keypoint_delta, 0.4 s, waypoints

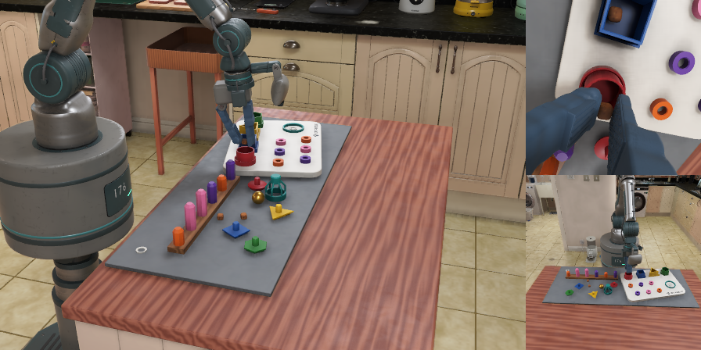R -38 582 1380, 12 99 -2, 99 -13 -8, 13. Base. Camera 669, 0 44 90, 100 0 0

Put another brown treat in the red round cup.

R500501500505500501496501502 B500500500
